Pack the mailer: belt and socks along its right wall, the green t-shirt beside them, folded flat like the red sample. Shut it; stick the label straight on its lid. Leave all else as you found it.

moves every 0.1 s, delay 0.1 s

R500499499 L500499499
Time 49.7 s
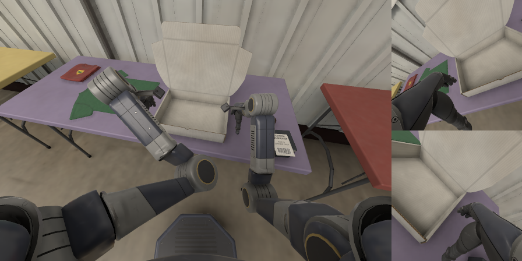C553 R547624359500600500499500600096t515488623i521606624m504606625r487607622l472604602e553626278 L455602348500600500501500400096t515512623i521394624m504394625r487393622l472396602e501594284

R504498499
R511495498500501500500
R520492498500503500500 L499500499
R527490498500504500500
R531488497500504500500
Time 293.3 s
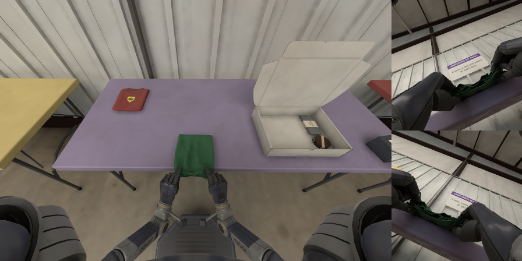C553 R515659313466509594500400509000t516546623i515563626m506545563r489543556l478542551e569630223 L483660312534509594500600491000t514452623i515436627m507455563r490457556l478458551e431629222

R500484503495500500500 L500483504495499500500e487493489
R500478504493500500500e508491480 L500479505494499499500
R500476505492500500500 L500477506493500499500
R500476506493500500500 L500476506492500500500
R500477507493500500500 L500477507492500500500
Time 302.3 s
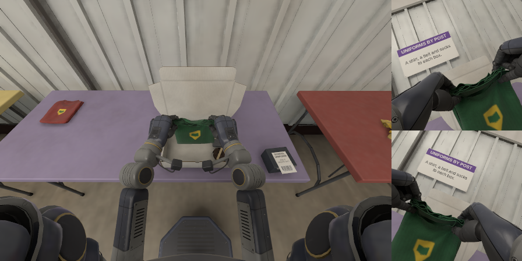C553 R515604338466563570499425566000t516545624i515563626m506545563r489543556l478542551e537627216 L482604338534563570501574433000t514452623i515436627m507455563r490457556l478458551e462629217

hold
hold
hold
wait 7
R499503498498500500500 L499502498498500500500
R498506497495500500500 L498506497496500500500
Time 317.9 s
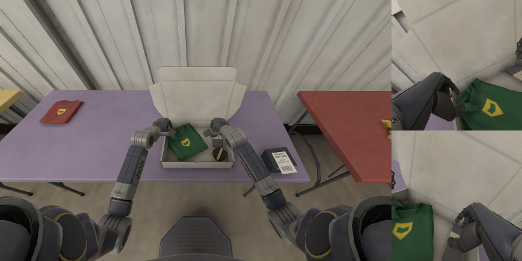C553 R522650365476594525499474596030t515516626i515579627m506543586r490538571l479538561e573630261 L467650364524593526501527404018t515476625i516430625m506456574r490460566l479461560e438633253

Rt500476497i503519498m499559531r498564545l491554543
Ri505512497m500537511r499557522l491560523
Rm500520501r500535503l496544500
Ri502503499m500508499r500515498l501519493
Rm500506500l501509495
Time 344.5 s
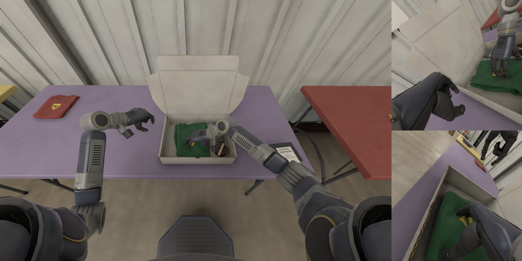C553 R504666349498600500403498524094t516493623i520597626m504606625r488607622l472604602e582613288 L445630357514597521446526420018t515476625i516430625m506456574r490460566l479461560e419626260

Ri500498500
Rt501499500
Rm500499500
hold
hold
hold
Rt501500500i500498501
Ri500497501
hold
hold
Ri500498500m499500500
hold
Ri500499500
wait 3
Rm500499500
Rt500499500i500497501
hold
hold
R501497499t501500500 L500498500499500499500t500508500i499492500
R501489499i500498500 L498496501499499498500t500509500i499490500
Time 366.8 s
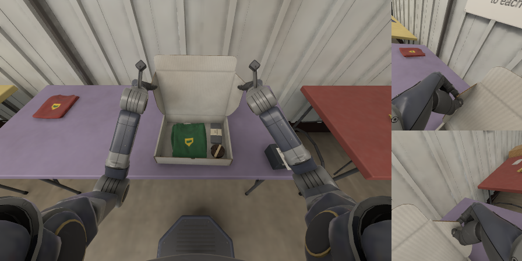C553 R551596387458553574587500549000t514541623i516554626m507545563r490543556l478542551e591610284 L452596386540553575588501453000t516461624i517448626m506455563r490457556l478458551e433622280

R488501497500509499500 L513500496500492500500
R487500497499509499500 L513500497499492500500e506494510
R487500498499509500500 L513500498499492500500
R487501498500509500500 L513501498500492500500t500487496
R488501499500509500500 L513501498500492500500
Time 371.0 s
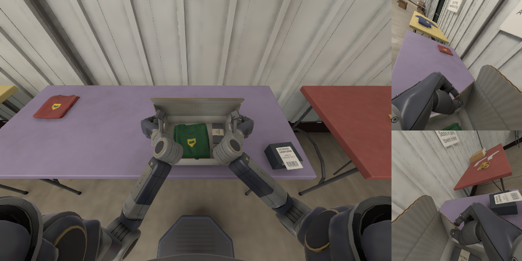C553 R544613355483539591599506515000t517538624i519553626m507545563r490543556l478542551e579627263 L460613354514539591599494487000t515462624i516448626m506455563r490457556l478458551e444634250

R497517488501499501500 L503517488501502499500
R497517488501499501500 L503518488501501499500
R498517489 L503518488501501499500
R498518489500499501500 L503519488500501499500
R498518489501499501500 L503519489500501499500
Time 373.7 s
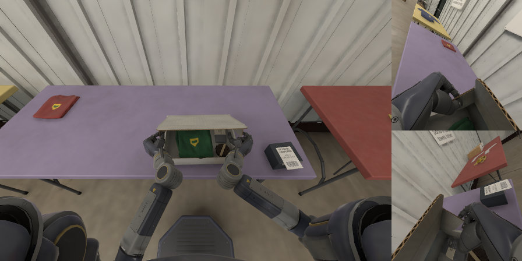C553 R546628345481532593598510517028t515519624i514580623m507544574r490541564l478540557e590625251 L461628343517532593598490485000t514463624i518450625m506455563r490457556l478458551e450632224

Rr500500502l501500501 L500501501 B499500500
Ri500497500 L500500502 B497500500
Ri500497500 L500500504t502486495i500507497 B495500500
Ri501496500l500499501 L500500505 B494500500
L500500507 B492500500
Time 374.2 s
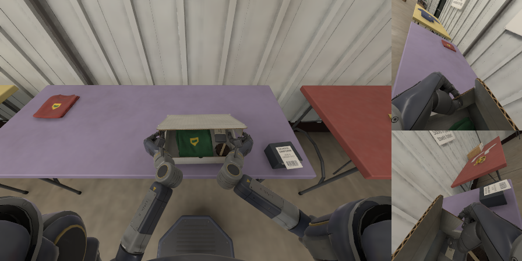C553 R546628345481532593598510517026t515519624i515576626m507544574r490541566l479540559e590625250 L461628344517532593598490486000t514462624i518450625m506455563r490457556l478458551e449632225

L500500509 B490500500
Ri500495499 L500500510 B489500500
L500499511 B488500500
L500500513 B487500500
Ri500496499 L500500514 B486500500
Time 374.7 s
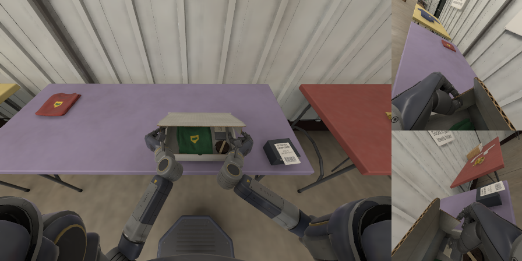C553 R546628345481532593598510517025t515519624i515575625m507544574r490541566l478539560e590625250 L460628350517532593599490486000t514462624i517450625m506455563r490457556l478458551e448633231

L500499514 B485500500
L501499514t503486495 B484500500
L501500514 B484500500
Ri500498500 L500500514 B484500500
Ri500502501 L499500515 B484500500
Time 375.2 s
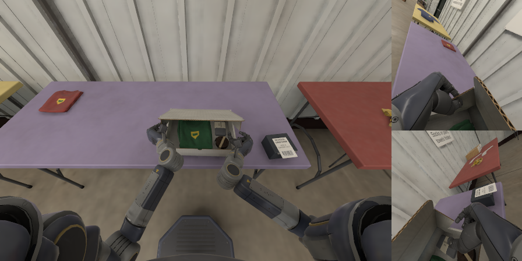C553 R546628345481532593598510517024t515519624i515572625m507544574r490541566l478539560e590625250 L461628359517532593598490485000t514462624i517450625m506455563r490457556l478458551e446634241

L499500515 B485500500
L499499514 B486500500
Ri500501500 L499499513 B486500500
L499500512 B487500501
L499500510t504485495i501506497e495498513 B488500501
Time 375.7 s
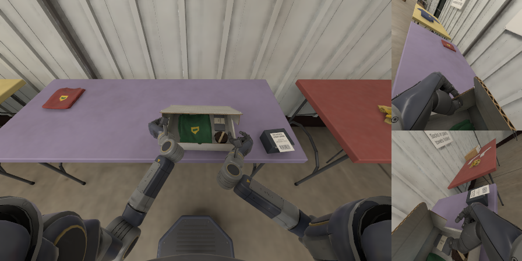C553 R546628345481532593598510517024t515519624i515574626m507544574r490541566l478539560e590625250 L460628367517532593598490485000t514463624i517450625m506455563r490457556l478458551e444634250

L499500509 B490500500
L499500508 B492500499
L500500506 B493500500
L500500505 B494500500
L500500502
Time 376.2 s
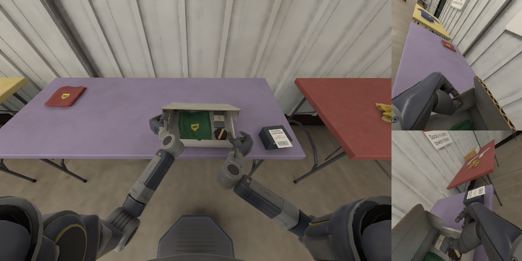C553 R546628345481532593598510517025t515519624i515574625m507544574r490541566l478539560e590625250 L460628372517532593598490486000t515463624i517450625m506455563r490457556l478458551e443633256

L500499500 B499500500
hold
hold
hold
R500496497497499499500t500502500i500498500
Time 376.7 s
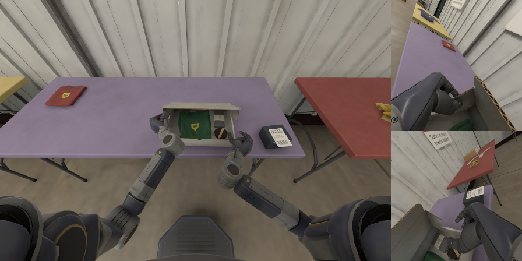C553 R546628345481532593598510517025t515519624i515574625m507544574r490541566l478539560e590625250 L460628373517532593598490485000t515463624i517450625m506455563r490457556l478458551e443632257

R501493495494497497500t500505500i500495500
R502490494491495495500t500505500
R502487493488494494500t500505500i500495500
R502485492486493493500t500504500i500495500
R502486492486493493500t500504500i500495500
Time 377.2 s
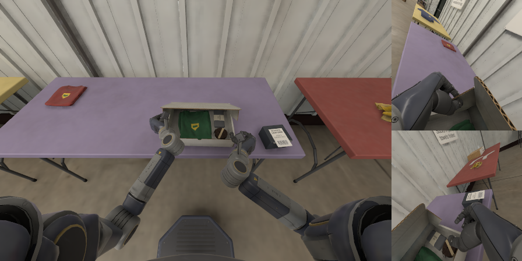C553 R546625342477546586597506522017t515524624i515569625m507544574r490541566l478539560e592624251 L460628373517532593598490485000t515463624i517450625m506455563r490457556l478458551e443632257

R501486493487493493500t500504500i500495500
R500486493487493493500t500505500i500495500
R499486494489492494500t499505500i500495500
R498486496492489495500t499505500i500494500
R497486498495486496500t500505500i501494500
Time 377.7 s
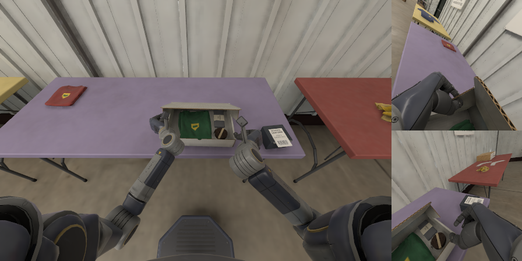C553 R547618338474568568594501535007t515530625i515562626m507544574r490541566l478539560e589625256 L460628373517532593598490485000t515463624i517450625m506455563r490457556l478458551e443632257

R496486499497485497500t500505500i501494500
R495485500497484498500t500505500i501494500
R494485500497484498500t500505500i501494500e515488508
R493485500498484498500t500505500e516487508
R494485500498484498500t500505500i500497499e515487508
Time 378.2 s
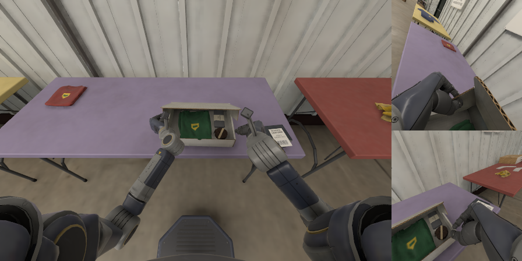C553 R544611337460575553580499561000t515538625i517554626m507544574r490541566l478539560e595620260 L460628373517532593598490485000t515463624i517450625m506455563r490457556l478458551e443632257

R494486501498484498500t500505498i500495498e514487508
R493487501498484498500t500505498m500500498r500500498l500500498
R493488500500484497500t500503499i500500501
R493490500502485495500t501505499i500501500m500500499r500500499l501500499
R494492500504486494500t500507499i500499500
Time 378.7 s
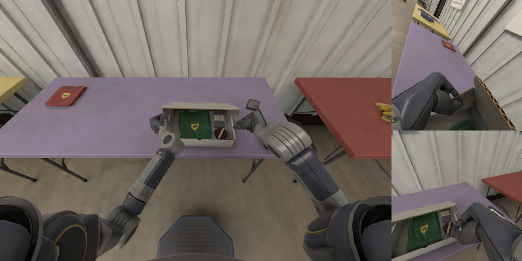C553 R540604337450579537557498582000t515538625i517549625m507544573r490541565l478539558e602613263 L460628373517532593598490485000t515463624i517450625m506455563r490457556l478458551e443633257

R493494500506487493500t501508498i501495498m500500498r500500499l501500499
R493495500507487493500i501494498m500500497r500500497l500501498e509493495
R493494500507487493500t501506498m500500497
R494495500506487493500t501505498m500500498l500501498
R494495500506487493500m500500498r500501498
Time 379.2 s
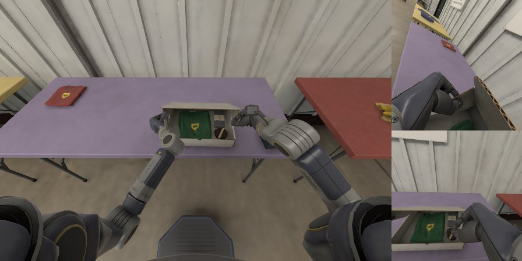C553 R537600338452582532533483593000t515541625i517552626m507544570r490541562l479540556e607609262 L460628373517532593598490485000t515463624i517450625m506455563r490457556l478458551e443632257

R493495500507487493500i501495498
R493495500507487493500
R493495500506487493500
R493494501506487493500t501504499i501495499e511486500
R493494501507486492500
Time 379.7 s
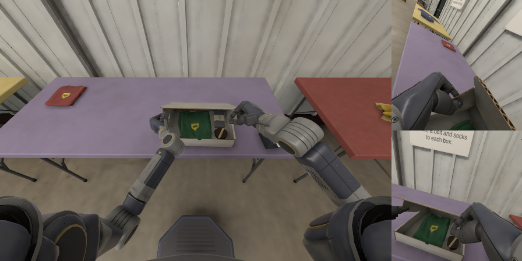C553 R533598338456584531506469595000t515541624i517552625m507544568r490541561l479540555e611604261 L460628373517532593598490485000t515463624i517450625m506455563r490457556l478458551e442632257

R493495500507486492500 Lt505485495i501505498
R493495499507487493500i501496498
R493495500506487493500t500505498
R493495500506487493500t500504498i500498499
R493494500507487493500t500500499i499503500m500500502r500499502l500499501
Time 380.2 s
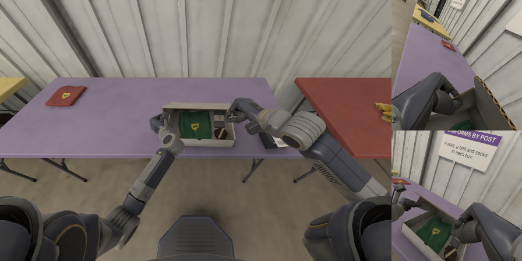C553 R530595339460587530476458588000t515540625i518550625m507544568r490541561l479540555e617596262 L460628373517532593598490485000t515463624i517450625m506455563r490457556l478458551e442632257

R493494500507487493500t500502499i499502500m500499503r500499503l500499502
R493495500506487493500t500504499i500501500m500499504l500499503e508480506
R492495500506487493500m500500502e507480508
R491495501506487493500l500500501e505482510
R488496505506490494500e500487515
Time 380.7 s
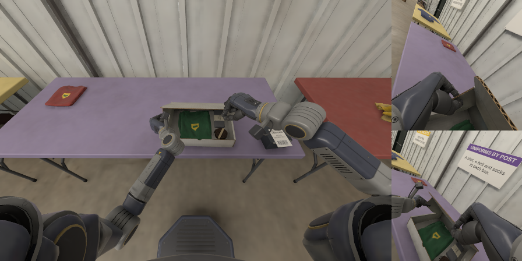C553 R527593340464588532450453573000t514538625i517550625m507543572r490540564l478539558e621586265 L460628373517532593598491485000t515463624i517450625m506455563r490457556l478458551e442633257

R484498510505494495500t501503499
R478500514503500498500i500502500r500500501
R475500518502506500500
R472502521502508501500t500504499i500501500
R471504523502509501500
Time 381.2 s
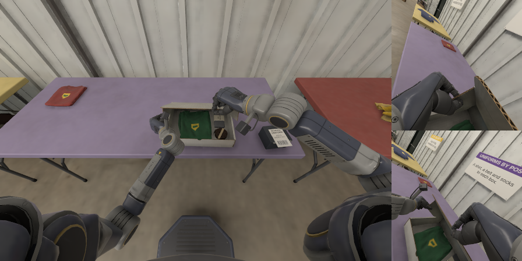C553 R517592346468588536442452566000t515538625i518550625m507544572r490540564l478539558e616584278 L460628373517532593598491485000t515463624i517450625m506455563r490457556l478458551e442632257

R471506523501508501500
R473507522501507501500
R479508518501505501500i500502500e478507519
R486508512501504500500
R493504506
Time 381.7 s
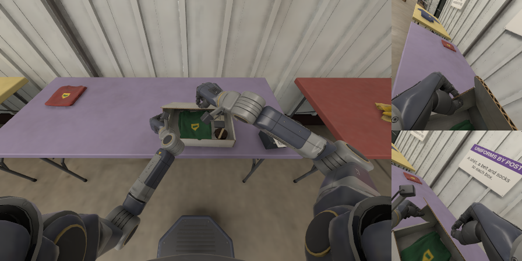C553 R503596359472587541452450572000t514538625i518550625m507544572r490540565l478539558e600591294 L460628373517532593598490485000t515463624i517450625m506455563r490457556l478458551e443632257

hold
Rt501503498
hold
Ri500501500
Rt500506498i500499499m500500499r500500499l501500499
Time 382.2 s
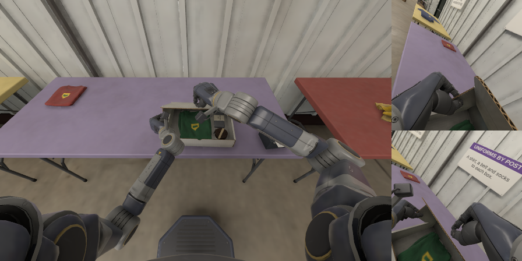C553 R501597361473586542453450573000t515538624i518550625m507544572r490540565l478539558e598591295 L460628373517532593598490485000t515463624i517450625m506455563r490457556l478458551e443632257

Rt500506499m500500498r500500498l501501498 Lt503488496i500504498
Rm500500497r500500497 Lt501496499i500501500
Ri500501500l500501498 Lt500501500i500499500
Rt501504498r500501498l500500499 Lt500502500i500498501
Ri500502500r500501500 Lt501503500i500497501
Rm500500501r500500501l500500501 Lt500504499i499495501
Rt500505499i500501500r499500500 Lt500512500i497480501m500501505r500500503l501502502
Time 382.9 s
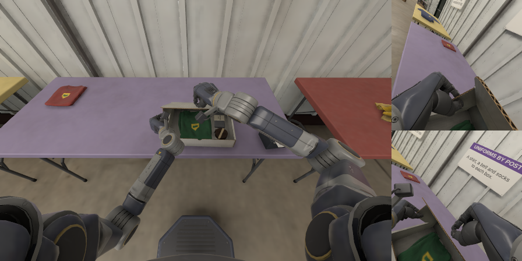C553 R501597361473586542453450573000t514538624i518549625m507544569r490541561l479540555e598591295 L460628373517533593598490485000t515466625i517449626m506455563r490457556l478458551e443632257

Rm499500500l501500500 Lt500513500i498479500m500500506r500501504l501503503
Rm500500499l500500499 Lt500508500i499483500m500500506r500502507l500501504
Rr500500499 Lt500501500i500496499m500499504r500501504l500501503
Rt500504498i500502500 Lm500502504r500500504l500500502
Li500503499m500501504r500500502l500500502
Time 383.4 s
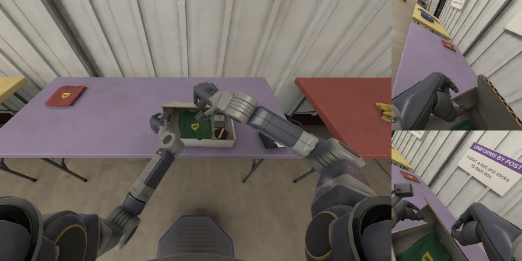C553 R501597361473586542453450573000t514538624i518549625m506544569r490541561l478540555e598591295 L460628373517533593598490485021t515477624i515428627m506455570r490459562l478460555e443632257

Rl501500500 Ll501500502
Rt501504499 Lm500500502r500500502
Rt501504499i500501500 Ll500500502
Lr500500502l500500502
Lr500501501
hold
L499499498
Ri500502500m500500499 L498496492
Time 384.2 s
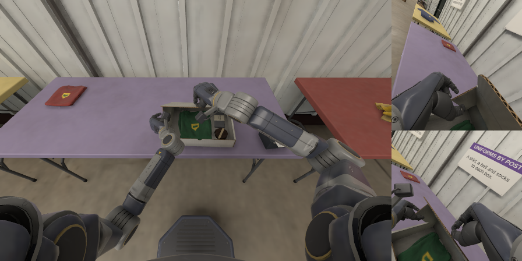C553 R501597361473586542453450573000t514538624i518549625m507544569r490541561l479540555e598591295 L460628373517533593598490485017t515476625i515431626m506457574r490460566l479461559e443632257

Ri500502500 L496494484
Ri500502500 L493491475
Ri500502500 L491490470
Ri500502500 L489490472498502502500
Ri500502500 L486491477495505504500
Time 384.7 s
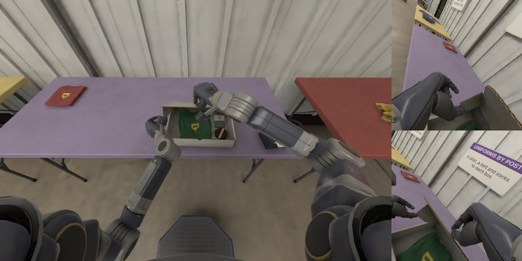C553 R501597361473586542453450573000t514538624i518549625m507544568r490541561l479540555e598591295 L458625363517533593598490485017t515476625i515431626m506457574r490460566l479461559e445634246

Ri500502500 L484492483492508505500
Rt500503499i500502500 L482494487491509506500
Ri500502500 L481494490490510507500
Ri500502500 L481494493490511507500
Ri500502500 L483494496491512507500
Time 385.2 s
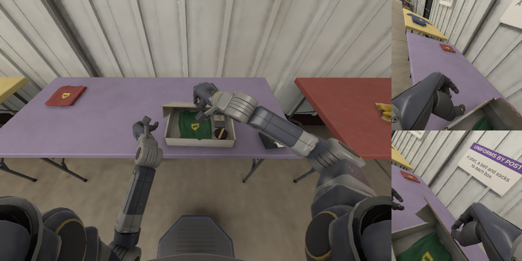C553 R501597361473586542453450573000t514539624i518549625m507544568r490541561l479540555e598591295 L449621354526548584596497472017t515476625i515431626m506457574r490460566l479461559e449634236

Ri500502500 L484494500492512506500
Ri500502500 L485493504494513505500
Ri500502500 L486492506495515504500
Ri500502500 L487492508495515504500
Ri500502500 L488492509496515504500
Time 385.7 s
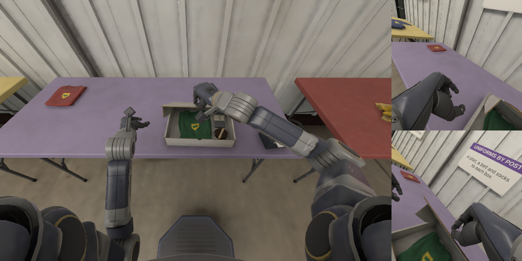C553 R501597361473586542453450573000t514538624i518549625m507544568r490541561l479540555e598591295 L441618354539562568586501450017t515476625i515431626m506457574r490460566l479461559e447634242

Ri500502500 L488492510496515504500
Ri500502500 L488492510495516504500
Ri500502500 L489492509495516504500
Ri500502500 L490492509496515504500
Ri500502500 L492493509498514505500
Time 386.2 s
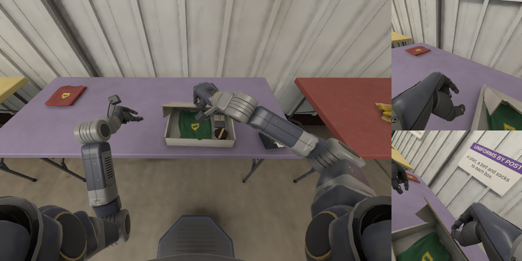C553 R501597361473586542453450573000t514538624i519549625m507544568r490541561l479540555e598591295 L435615359551571548568501427017t515476625i515431626m506457574r490460566l479461559e436632257

Ri500502500 L495495508501513506500
Ri500502500 L498496507504512507500
Ri500502500 L500497507507512508500
Ri500502500 L501498507508512509500e492498500
Ri500502500 L501498507507511509500
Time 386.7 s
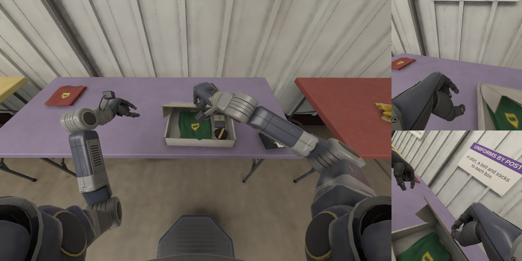C553 R501597361473586542453450573000t514539624i519549625m507544568r490541561l479540555e598591295 L432612364553576538547511412017t515476625i515431626m506457574r490460566l479461559e429628263

Ri500502500 L501498507507511508500
Ri500502500 L502498508508512508500
Ri500502500 L502498508508512508500
Ri500502500 L501498507507511508500
Ri500502500 L501498506507511508500
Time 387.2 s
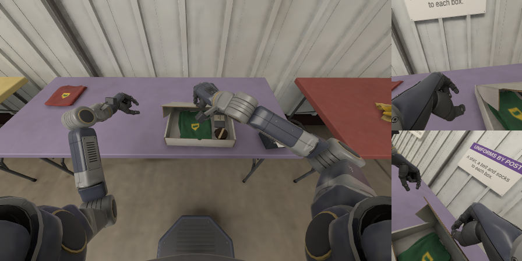C553 R501597361473587542453450573000t514539623i519549625m507544568r490541561l479540555e598591295 L433612368548579537522529407017t515476625i515431626m506457574r490460566l479461559e425627264

Ri500502500 L502498506507512509500
Ri500502500 L502498507508512509500
Ri500502500 L502498507508511508500
Ri500502500 L502498507507511508500
Ri500502500 L502498507507512508500
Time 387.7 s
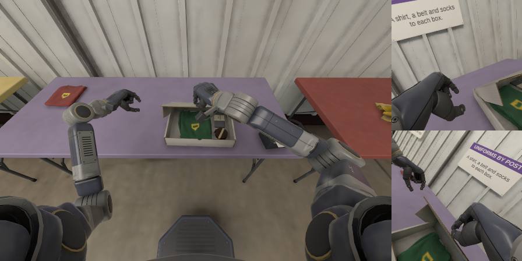C553 R501597361473586542453450573000t514539623i519549625m507544568r490541561l479540555e598591295 L433611373543582538496544410017t515476625i515431626m506457574r490460566l479461559e422624267

Ri500502500 L502498507507512508500
Ri500502500 L502498507507512508500
Ri500502500 L502498506508512509500
Ri500502500 L502498506508511509500
Ri500502500 L502498507507511508500
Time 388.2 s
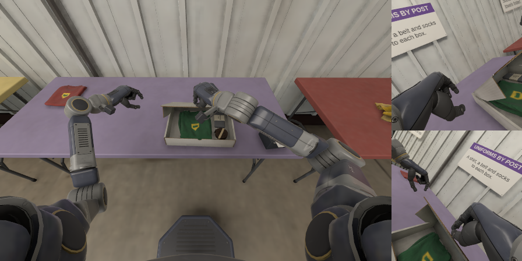C553 R501597361473587542453450573000t514539623i519549625m507544568r490541561l479540555e598591295 L434611377539583539468552421017t515476625i515431626m506457574r490460566l479461559e418620272

Ri500502500 L501498507507511508500
Ri500502500 L501498505506509507500
Ri500502500 L501498503504507505500
Ri500502500
Ri500502500
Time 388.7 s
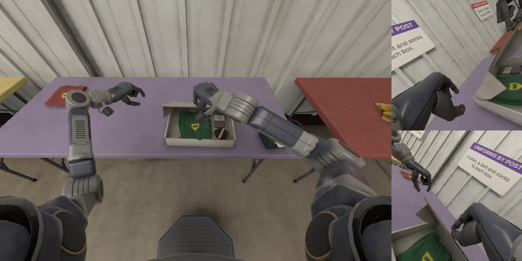C553 R501597361473587542453450573000t514539623i519549625m507544568r490541561l479540555e598591295 L434610381535584542447554435017t515476625i515431626m506457574r490460566l479461559e415616277

Ri500502500
Ri500502500
Ri500502500
Ri500502500
Ri500502500 L501500499
Ri500502500 L502500499
Ri500502500
Ri500502500
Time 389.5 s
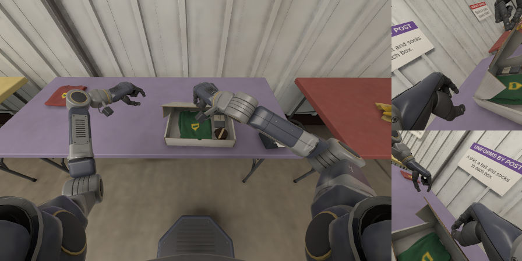C553 R501597361473587542453450573000t514539623i519549625m507544568r490541561l479540555e598591295 L435610381535584542447554435017t515476625i515431626m506457574r490460566l479461559e415616278

Ri500502500
Ri500502500
R500500500i500502500
R500502501i500502500
R500503503i500502500
R500503503t501503499i500502500
R499503503499500500500i500502500
R499504503i500502500
